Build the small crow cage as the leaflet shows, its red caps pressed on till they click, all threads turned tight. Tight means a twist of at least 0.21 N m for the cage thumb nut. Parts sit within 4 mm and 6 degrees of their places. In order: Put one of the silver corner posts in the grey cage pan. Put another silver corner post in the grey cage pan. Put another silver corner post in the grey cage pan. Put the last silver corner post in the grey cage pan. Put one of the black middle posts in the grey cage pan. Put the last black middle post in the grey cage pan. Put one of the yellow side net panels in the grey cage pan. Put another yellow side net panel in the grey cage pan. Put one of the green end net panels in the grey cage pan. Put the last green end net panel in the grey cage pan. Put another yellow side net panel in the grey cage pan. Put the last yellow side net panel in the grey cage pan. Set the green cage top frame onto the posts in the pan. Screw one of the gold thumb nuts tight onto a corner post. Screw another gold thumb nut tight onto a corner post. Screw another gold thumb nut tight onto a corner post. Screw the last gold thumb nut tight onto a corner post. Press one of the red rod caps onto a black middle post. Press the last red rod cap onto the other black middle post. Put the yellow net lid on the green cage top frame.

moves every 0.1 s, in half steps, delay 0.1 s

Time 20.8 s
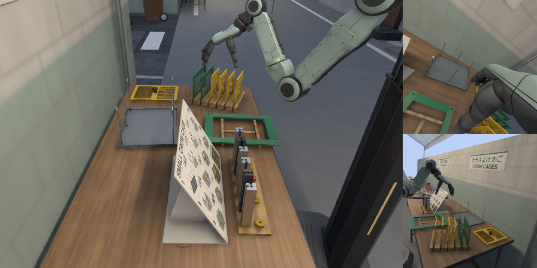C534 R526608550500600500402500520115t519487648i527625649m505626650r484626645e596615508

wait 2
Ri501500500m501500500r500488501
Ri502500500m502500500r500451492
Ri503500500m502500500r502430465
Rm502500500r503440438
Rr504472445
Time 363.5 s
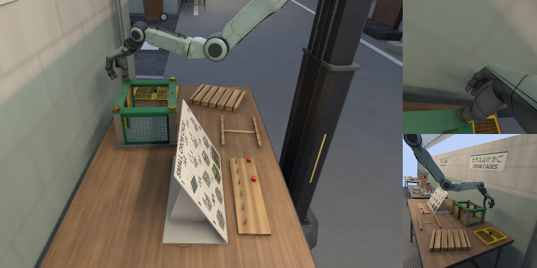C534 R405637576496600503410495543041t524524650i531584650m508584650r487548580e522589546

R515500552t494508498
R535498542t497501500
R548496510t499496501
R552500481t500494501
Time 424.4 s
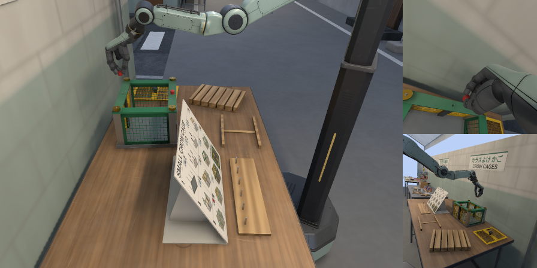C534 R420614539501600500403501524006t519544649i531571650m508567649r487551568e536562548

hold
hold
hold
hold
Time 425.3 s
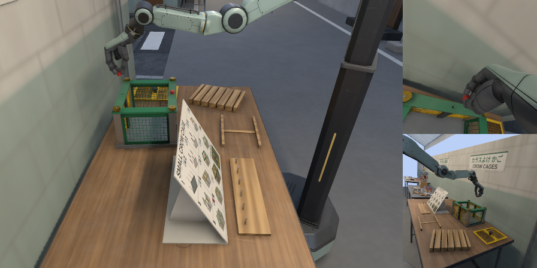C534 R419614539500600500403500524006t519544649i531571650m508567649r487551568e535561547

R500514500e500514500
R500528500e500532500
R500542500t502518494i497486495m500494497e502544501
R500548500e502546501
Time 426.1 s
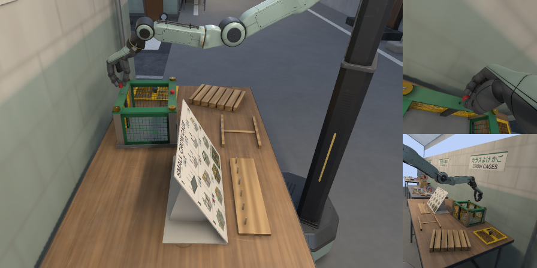C534 R419628539500600500403500524007t519544649i530571650m508567649r487551568e535574547

hold
hold
hold
hold
hold
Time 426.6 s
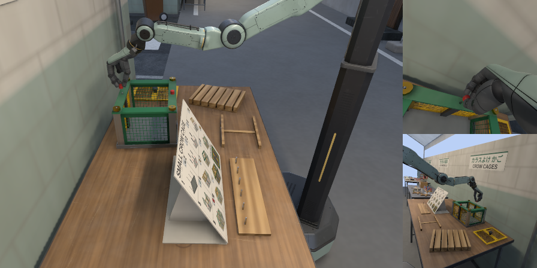C534 R419629539500600500403500524007t519544649i530571650m508567649r487551568e535576547

hold
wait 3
R502504501
R504508500
R504512500
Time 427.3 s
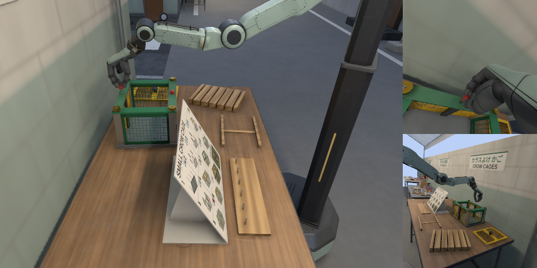C534 R420629539500600500403500524007t519544649i530571650m508567649r487551568e535576547

R503512499
R500514500
R500516500
R500516500
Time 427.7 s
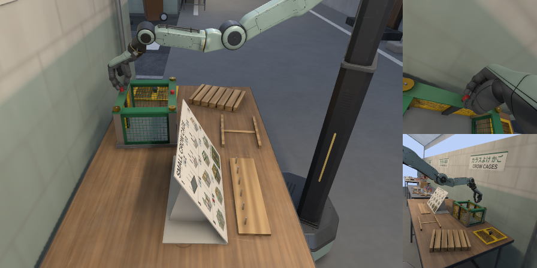C534 R420632539500600500403500524007t519544649i530571650m508567649r487551568e536577547

R500514500i498485495m500495498
R502508501
hold
R500500500
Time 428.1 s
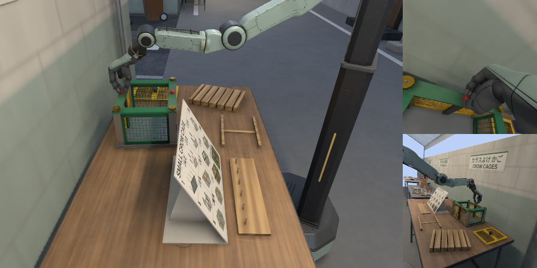C534 R420635539500600500403500524006t519544649i531571650m508567650r487551568e536577547

hold
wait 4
R501498503
hold
hold
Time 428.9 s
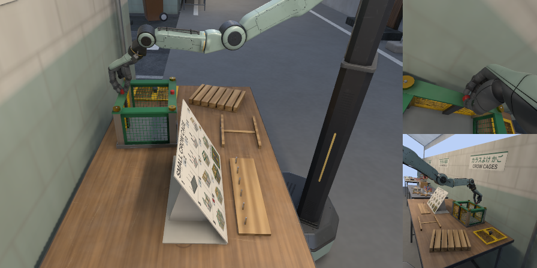C534 R420635539500600500403500524006t518544649i531570650m508567650r487551568e536577548

hold
R500504500t505527489i496481492m499490495
R500508500t506532486i495479490m499488494
R500510500t506533486i495478490m499487494
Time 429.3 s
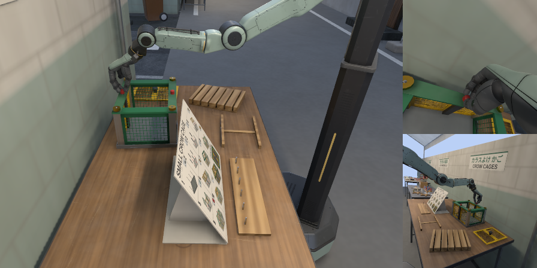C534 R420635539500600500403500524006t518544649i532570650m508567650r487551568e536577548

R500512500t506530488i496479491m500490495
R502518501t506531487m500490495
R502524501t506533486i496478491m500489495
R502532501
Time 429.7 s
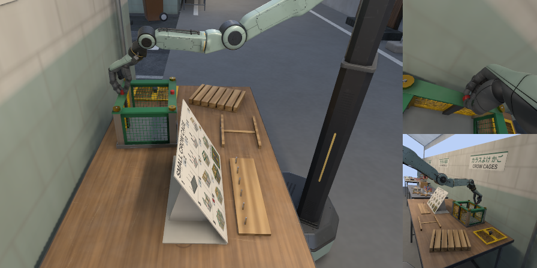C534 R420636539499600500403499524005t519544649i531570650m508566649r487551568e536577547

R502534501
R502536501t505535484i498482493m499487493
hold
hold
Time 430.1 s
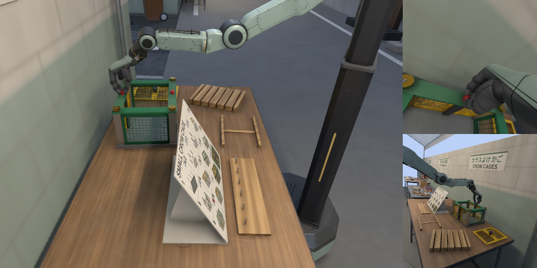C534 R420636539498600500403498524005t519544649i530570650m508565648r487551568e536577547

hold
R502520501
R501506503
R499498502
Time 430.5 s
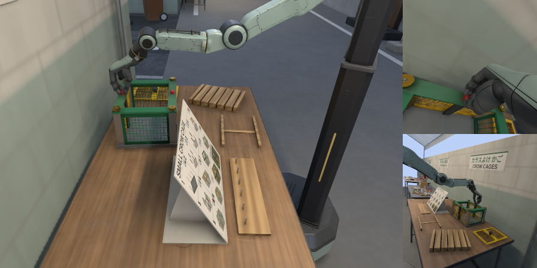C534 R420637539499600500403499524004t518545648i532570650m507564648r487551568e536577548

R500492500
R500492500
Rt505533485i495481492m500495498
Rt505532486i495480492m500496498
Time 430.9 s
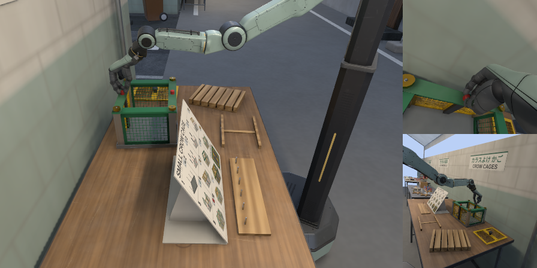C534 R420636539500600500403500524000t518546648i533571650m507557644r487551568e536578547

hold
Rt504524491i496485495m500497499
R497492501t501508497i498495498m500499499
Rt500499500i499500500m500501500
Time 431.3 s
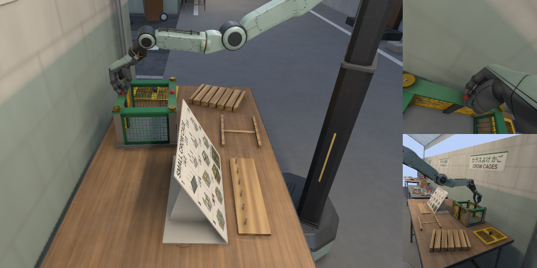C534 R421636539500600500403500524000t518546648i533572651m507557645r487551568e536578547

Ri500500499
R497492501i500500499m500502500
Rt500500499i500501499
Rt500498499i500503500m500503500
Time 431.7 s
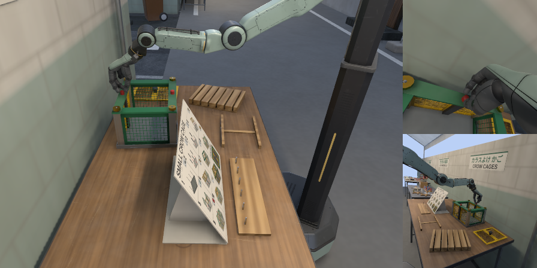C534 R420635539500600500403500524002t518544648i533572650m507558644r487551568e536577548

R502494501t500493500i499506501m500511503r500499504
R505486507t501490501i499508500m501517504r500498507
R508476524500502500500t501488501i499509500m501519504r500497508
R511472545500506500500t501488501i499510500m501517503r500499506
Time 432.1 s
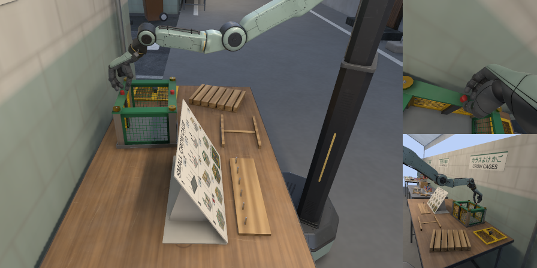C534 R421633540500600500403500524020t519537648i532580650m508572648r487549573e536578548

R516476577500508500500t500490500i499508500m500512501r500500505
R521488599500508500500i499504500m500507501r500500503
R524496616500510500500r500500502
R526498621498512499500i500499500m500502500
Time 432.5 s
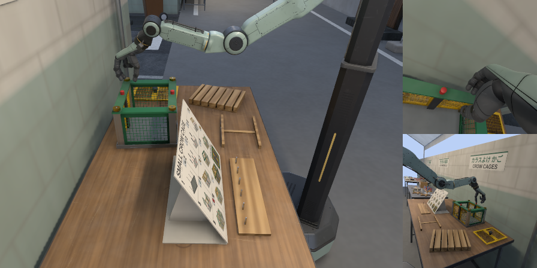C534 R425628558499600500405499530043t519526649i531588650m508587650r487549579e540584555

R527500622500512500500m500501500
R527506620501512498500
R526516617501510498500
R524526616500510500500
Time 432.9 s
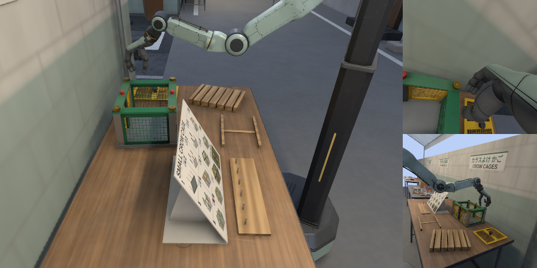C534 R430629585500600500408500539044t519525648i531588650m508588650r487549579e544589567

R524540612500510500500
R524552607500510500500
R524558607502510501500
R522558606502510501500
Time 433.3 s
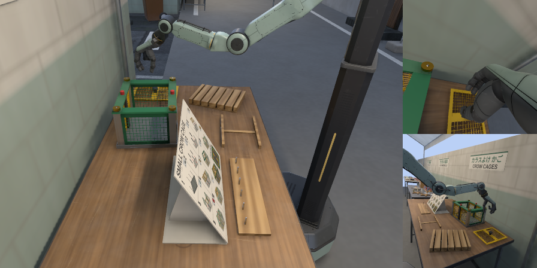C534 R436639609500600499411500545044t519525648i531587650m508588650r487549579e547592578

R520554596500510500500
R519546585500508500500
R512534562502506501500
R508520539
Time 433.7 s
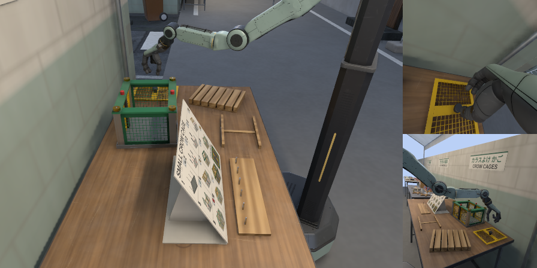C534 R440650630500600499414501551044t519525648i531587650m508588650r487549579e549590587

R503508517502502501500
hold
hold
R501500498
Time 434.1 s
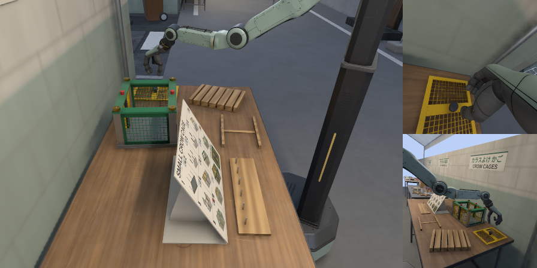C534 R441652633500600500415500552044t519525648i531587650m508588650r487549579e549589590

hold
R500504500
R500516500e500516500
R500534500e500534500
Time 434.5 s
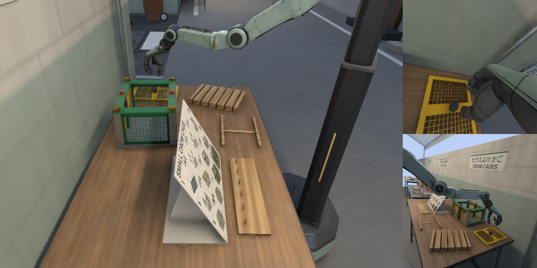C534 R441653633499600500415500552044t519525648i531587650m508588650r487549579e549589589

R500548500e500544500
R498550499e500544500
R500546500e500544500
R500536500e503544499
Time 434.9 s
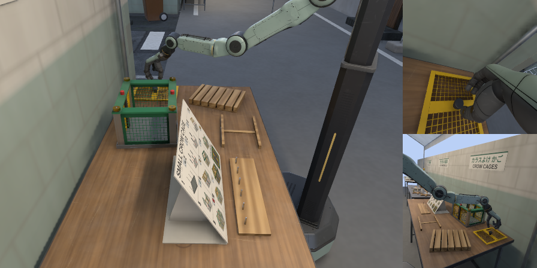C534 R441663633500600500415500552044t519525648i531587650m508588650r487549579e549598589

R500520500e503534499
hold
hold
hold
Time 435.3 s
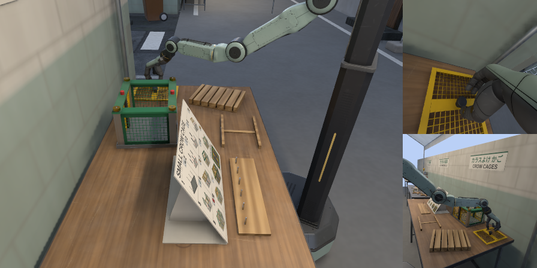C534 R441667633499600500415500552044t519525648i531587650m508588650r487549579e549605589

hold
hold
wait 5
R500508500
R501516498
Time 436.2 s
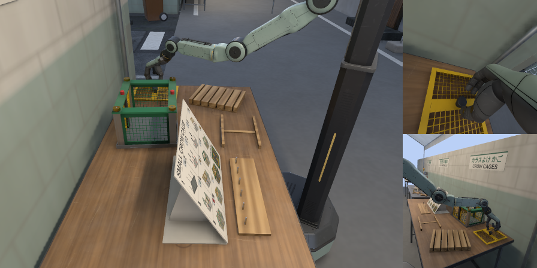C534 R441667633499600500415500552044t519525648i531587650m508588650r487549579e549604589

R501528498
R498534499
R498530499
R500520500
